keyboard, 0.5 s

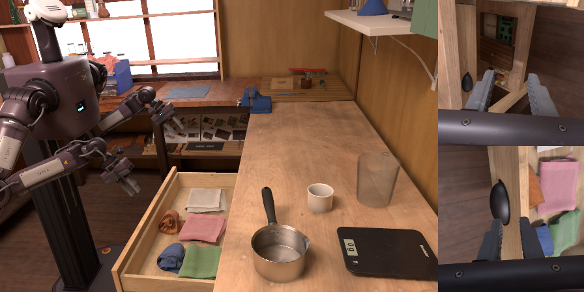R -363 629 1027, 50 86 -7, 86 -50 -11, 21. L -232 544 1401, 57 82 -8, -81 58 11, 40. Base. Camera 1514, -3 42 91, 100 7 0

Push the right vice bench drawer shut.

R> a7 f12 w3 l5 x7
